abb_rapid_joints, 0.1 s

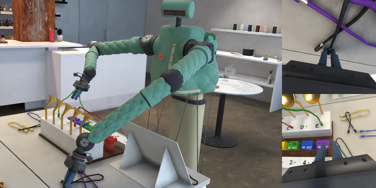R joints 50 77 -73 131 -147 53 -121, 651 -361 217, 64 11 -76, 18 -98 1, 23. L joints 82 24 -126 54 -94 31 43, 1060 278 15, 46 -1 -89, 1 100 0, 13. Torso joints 791. Base. Camera 1687 1411 780, -66 -71 -25, -74 67 6
T_ROB_R: MoveAbsJ [50.1,76.8,-73.1,131.0,-146.9,53.4,-120.6], vmax, fine, tool0;
T_ROB_R: g_MoveTo 23.2;
T_ROB_L: MoveAbsJ [81.9,23.8,-125.7,53.8,-94.0,30.8,43.1], vmax, fine, tool0;
T_ROB_L: g_MoveTo 12.6;
Set_torso [790.8];
Set_base [0.0,0.0,0.0];

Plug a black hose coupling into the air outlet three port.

T_ROB_L: MoveAbsJ [82.6,24.3,-125.7,54.8,-94.3,31.1,43.6], vmax, fine, tool0;
T_ROB_L: g_MoveTo 0.2;
